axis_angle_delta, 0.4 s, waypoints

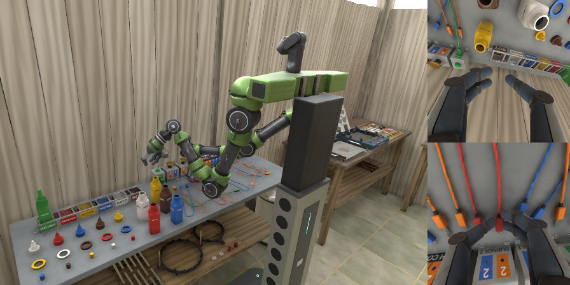R 551 139 35, 9 5 -99, 0 100 5, 6, tips 0 -11 143, 12 11 146, -12 13 146. L 482 461 271, 43 12 -90, -20 98 3, 22, tips 0 20 145, 12 -19 147, -12 -19 147. Base. Camera -668 1015 902, 71 -60 -38, -63 -78 5

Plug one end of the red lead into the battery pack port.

right position: -0.8 0.1 2.1; rotation: 0.63 -0.61 0.47 1.5; gripper: 0.0; thumb: 0.0 1.5 -0.7; index: 0.0 -1.4 -0.6; middle: 0.0 -1.3 -0.5
left position: 0.0 0.0 0.0; rotation: 0.80 -0.60 0.02 0.1; gripper: 2.2; thumb: 0.0 0.0 0.0; index: 0.0 0.0 0.0; middle: 0.0 0.0 0.0
base: 0.0 0.0 0.0
